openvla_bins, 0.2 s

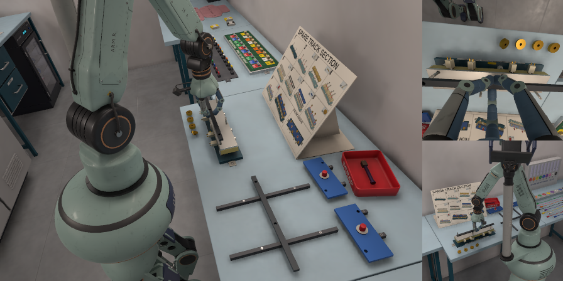R -10 -95 1028, 12 74 66, 23 -67 71, 6, tips 0 -4 146, 4 5 148, -20 11 145. Base. Camera 677, -13 -76 -63

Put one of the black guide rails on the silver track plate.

128 128 128 128 128 128 13 128 128 128 128 128 128 128 128 128 128 128 128
